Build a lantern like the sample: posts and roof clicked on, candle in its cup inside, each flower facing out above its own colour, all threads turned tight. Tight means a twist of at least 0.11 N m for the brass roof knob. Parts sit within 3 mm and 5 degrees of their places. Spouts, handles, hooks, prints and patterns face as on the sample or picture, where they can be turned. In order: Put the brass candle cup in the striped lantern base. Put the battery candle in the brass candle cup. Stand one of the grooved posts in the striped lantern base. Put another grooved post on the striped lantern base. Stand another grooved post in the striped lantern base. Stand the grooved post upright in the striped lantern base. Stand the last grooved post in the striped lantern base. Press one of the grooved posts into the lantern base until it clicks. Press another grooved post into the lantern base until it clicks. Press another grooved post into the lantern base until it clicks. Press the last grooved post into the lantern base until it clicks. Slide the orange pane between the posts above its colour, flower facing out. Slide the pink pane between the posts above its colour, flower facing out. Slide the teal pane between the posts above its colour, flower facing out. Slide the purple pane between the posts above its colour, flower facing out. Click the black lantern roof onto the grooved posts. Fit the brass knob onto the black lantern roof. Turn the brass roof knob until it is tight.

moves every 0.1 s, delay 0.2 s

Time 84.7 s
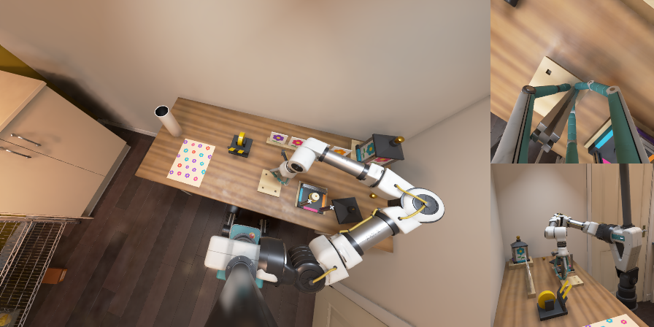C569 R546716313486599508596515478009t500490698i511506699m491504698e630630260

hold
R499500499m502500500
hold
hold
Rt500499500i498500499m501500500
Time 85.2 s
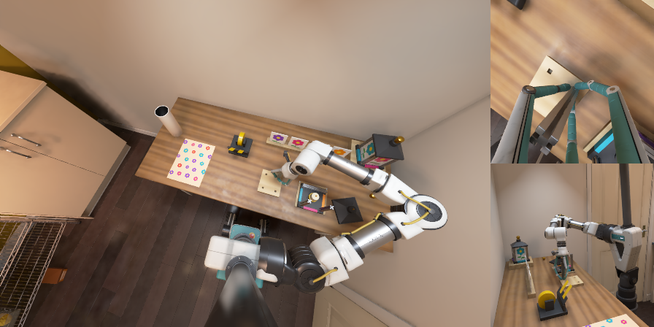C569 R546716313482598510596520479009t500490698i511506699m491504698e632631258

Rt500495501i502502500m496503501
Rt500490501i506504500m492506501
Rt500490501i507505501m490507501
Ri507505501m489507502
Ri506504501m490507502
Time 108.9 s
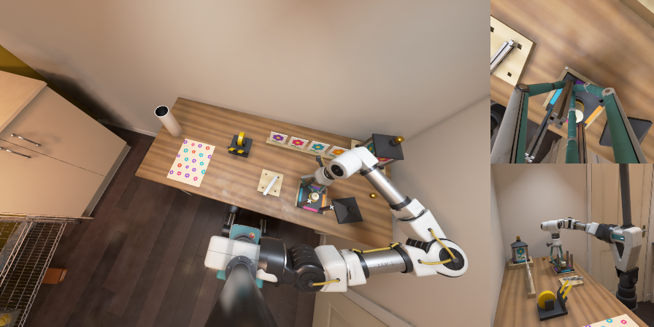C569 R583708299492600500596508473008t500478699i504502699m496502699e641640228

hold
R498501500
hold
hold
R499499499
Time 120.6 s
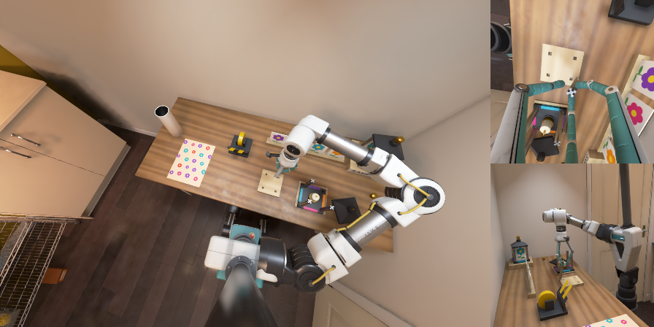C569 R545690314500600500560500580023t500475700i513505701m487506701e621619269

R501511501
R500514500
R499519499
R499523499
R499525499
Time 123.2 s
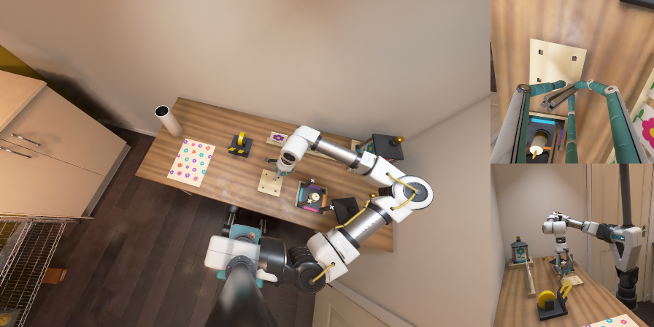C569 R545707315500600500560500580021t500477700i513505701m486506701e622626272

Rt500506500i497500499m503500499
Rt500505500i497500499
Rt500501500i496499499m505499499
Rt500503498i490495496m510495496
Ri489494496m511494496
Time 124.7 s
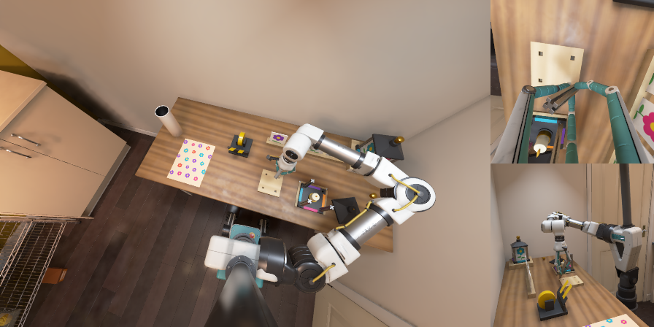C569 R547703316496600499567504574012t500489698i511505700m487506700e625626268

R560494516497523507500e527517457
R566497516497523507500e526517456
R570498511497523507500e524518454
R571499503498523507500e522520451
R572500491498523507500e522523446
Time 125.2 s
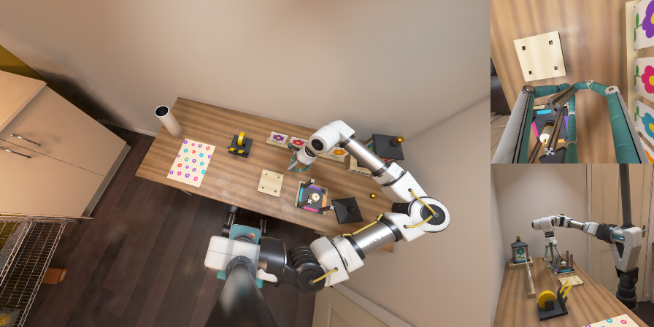C569 R567700321485599498586514549012t500489698i512505700m487506699e635632251

R571501482498522507500t500504499i486496495m514496496e519523442
R567502473497522507500
R559503466497522507500
R546504457497523507500
R533505449497523507500
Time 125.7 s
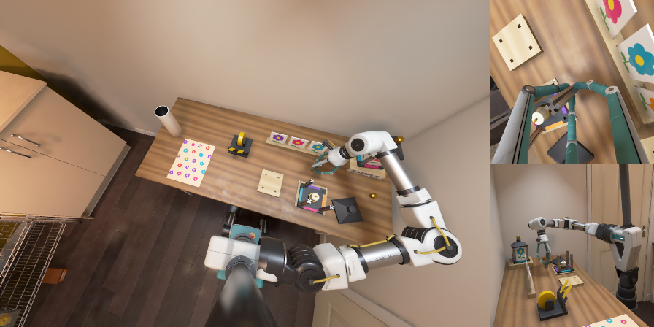C569 R596701316474596501595526519012t500489698i511505700m487506700e641642228

R517506448497523507500
R504507453497522507500
R497507463497519506500
R495506473498516505500
R496503484499510504500
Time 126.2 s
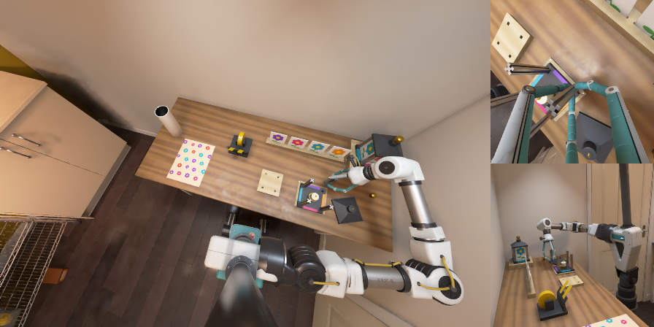C568 R605704298465593508592536487012t500489698i511505700m487506700e641652203

R497501492499505502500
hold
hold
R499498499t500503499i485496495m515497495
hold
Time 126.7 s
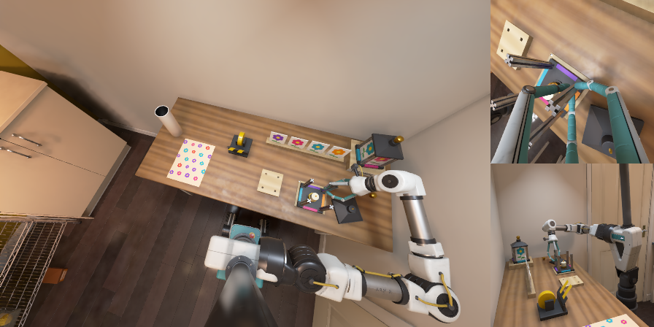C568 R604705293462592511589539475012t500489698i511505700m487506700e640655198

R498499500500500499500
R497499500500501496500
R496500500500501495500
R497500500500501495500
R497500500500500496500i484497494
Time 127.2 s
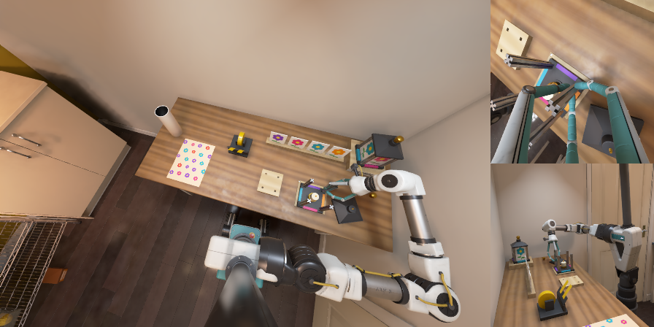C568 R604705293464593511589537475012t500489698i511505700m488507700e640654198

R498500500
hold
hold
Rt500502499
hold
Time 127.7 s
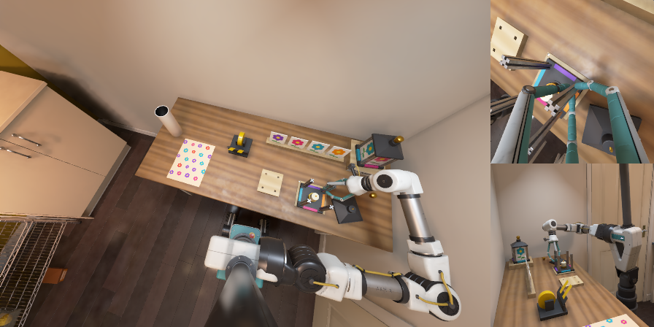C568 R604706293468594511591533475013t500489698i511506700m487507700e640654199

Rt500502500
R498499499
R497500499
hold
R498501499
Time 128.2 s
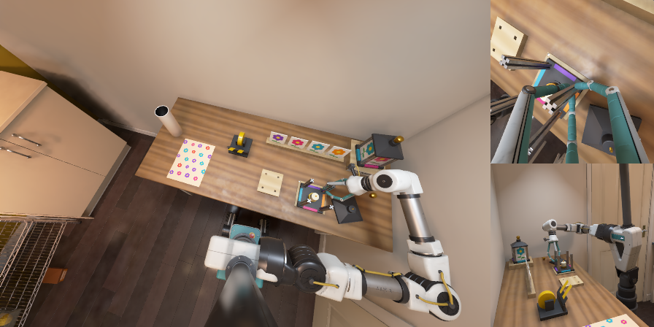C568 R604706293468594511591533475013t500489699i511506700m487507700e640654199

hold
R499501499
R499501499i485496495
R499502499
hold
R499503499
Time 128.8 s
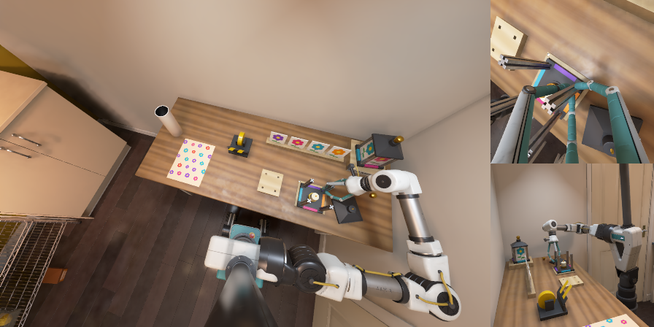C568 R604707293468594511591533475013t500488699i511505700m488506700e640654199

R499499499
R499498499i484498495
hold
hold
hold
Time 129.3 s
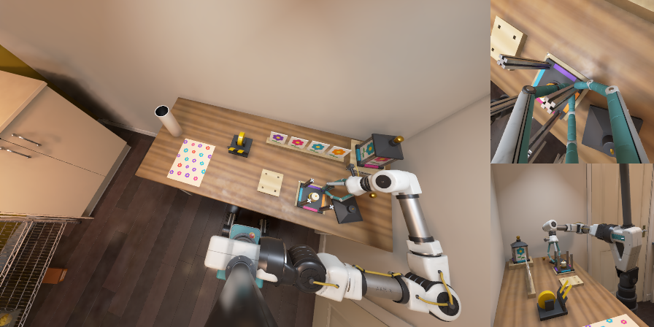C568 R604707293468594511591533475012t500488699i512505700m488506699e640654199

hold
R498498500
R498497500
R499497499500500502500
R500498499500500504500
R501498499500500504500
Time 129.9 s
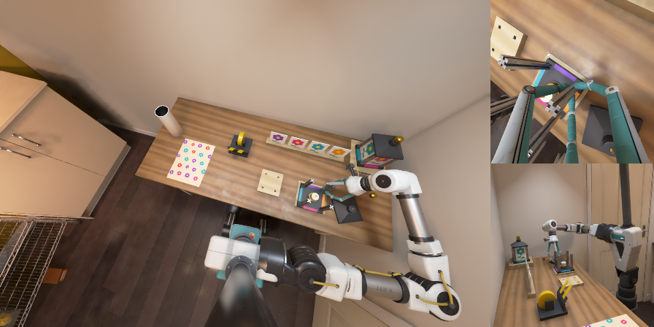C568 R604706293468594511591534475012t500488699i511505700m488506700e640654199

hold
hold
hold
R500499499
R501499498
hold
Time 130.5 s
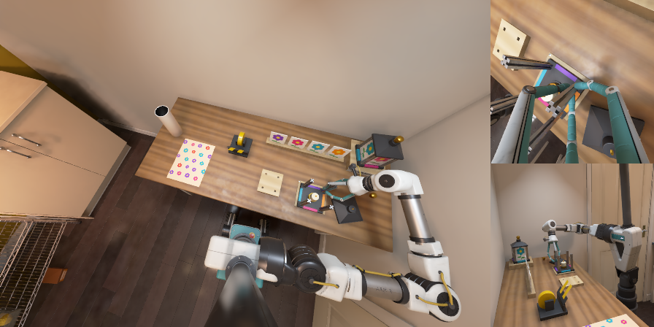C568 R604706293464593511589537475012t500488699i511505700m488506700e640654198

hold
hold
Rt500503499
hold
hold
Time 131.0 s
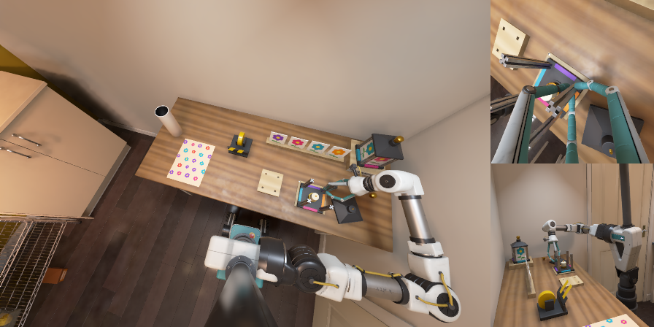C568 R605706293465593511589537475012t500489699i511505700m488506700e640654198

R499499499
R499500499
hold
R499500499
R499500500
R499501500
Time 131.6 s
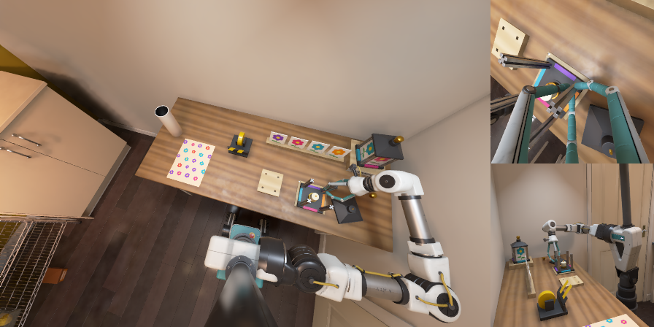C568 R605707293465593511589537475012t500489699i511505700m488506700e640654198

hold
R498501499
R498501499
R497502499
hold
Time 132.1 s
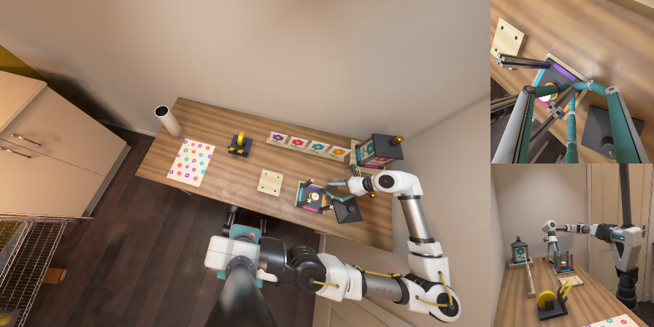C568 R605708293465593511589537475012t500489699i511505700m488506700e640655198

R497502500
hold
R498502499
hold
hold
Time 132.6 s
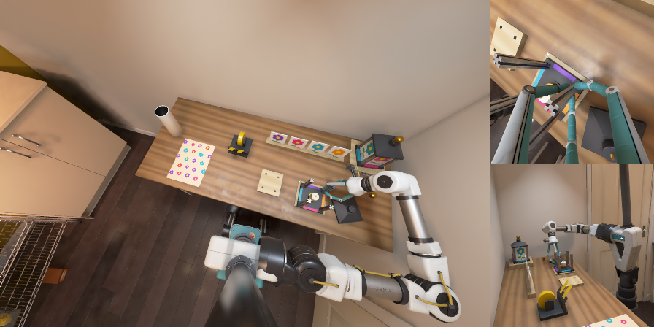C568 R604709293465593511589537475012t500489699i511505700m488506700e640655198

hold
Rt500502499i488498497m511498497
Rt500501500i496499499m504499499
Rt500499500i501500500m499500500
Rt500499500i501501500m499501500
Rt500498500i501502500m498502500
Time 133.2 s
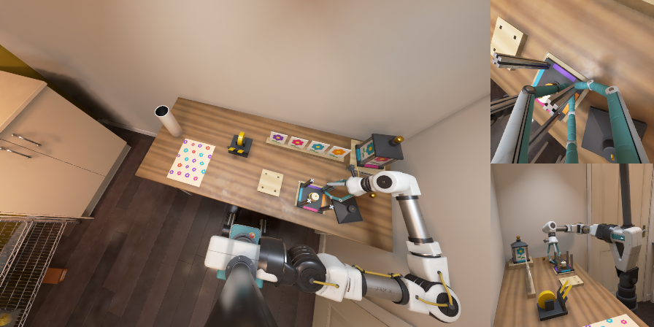C568 R604709293465593511589537475014t500488699i512505700m487506700e640655198

Rt500497500i501502500m498502500
Rt500494500i505504500m496503500
Rt500492500i506504500m495504500
hold
hold
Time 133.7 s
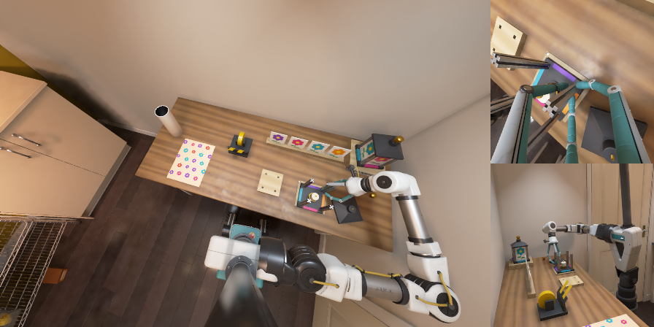C568 R604709293465593511589537475026t500481699i517509700m482509700e640655197

R499498500
R499491500499500497500
R498482500498500493500
R496466500496501488500
R495453500495501483500
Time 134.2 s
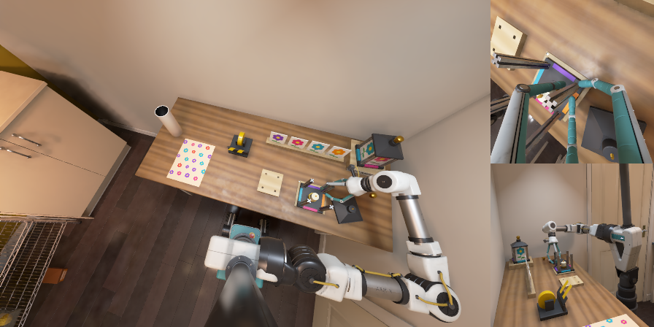C568 R604707293467594510590535474032t500478699i520511700m480511700e640654199

R494445501495501481500
R494445501495501480500
R494454501495501482500
R495466500495501484500
R496480500
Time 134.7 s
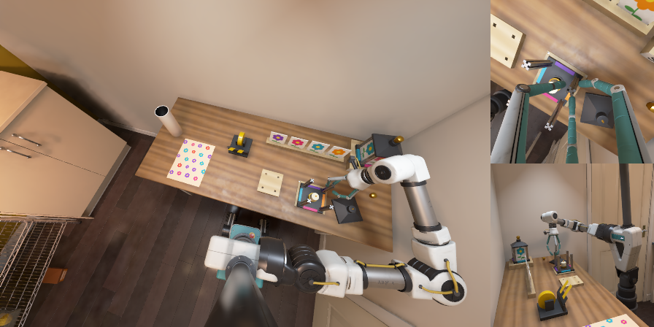C568 R604688293491600503595509471032t500478699i520511700m480511700e642646213

hold
hold
hold
hold
hold
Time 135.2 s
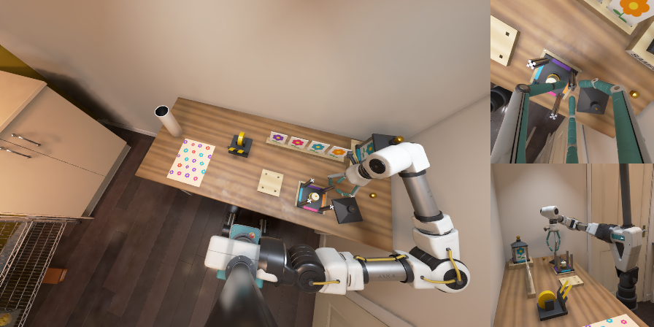C569 R604684293500600500596500471032t500478699i520511700m480511700e642642219

Rt500504501i494497500m505497500
hold
Rt500505500m505497500
Rt500506500i494497500m505497500
Rt500506500i495497500m505497500
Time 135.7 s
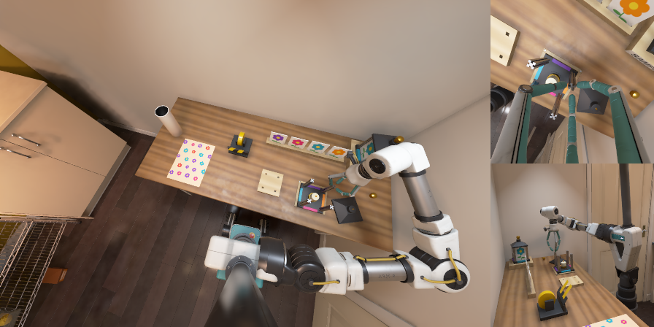C569 R604684293500600500596500471022t500482700i514508700m485508700e642642219

Rt500506500i494497500m505497500
Rt500506500i494497500m505497500
Rt500506500i495497500m505497500
Rt500506500i495497500m505497500
Rt500506500m505497500
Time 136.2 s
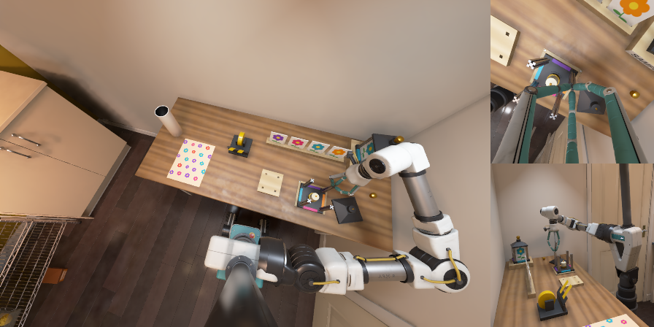C569 R604684293500600500596500471003t500492700i506503700m492504700e642642219

R498501499t500504498i495497498m504498498
R498504499500501499500t500507498i491495497m507496497
R498508499m508496497
R498509499i492495497
R498510499
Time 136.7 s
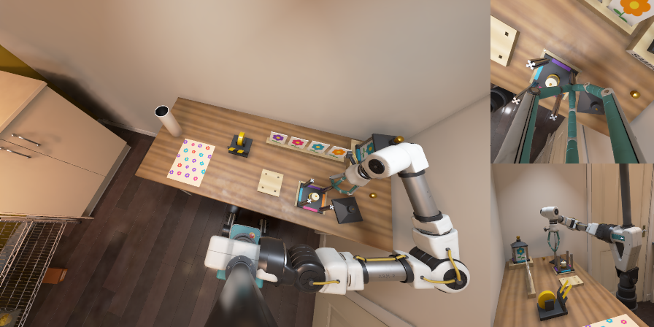C569 R604685293500600500595500470000t500495700i504503701m494503700e642643219

R499512499t500508497i491494496m509495496
R500514499t500510496i487492495m513493495
hold
hold
hold
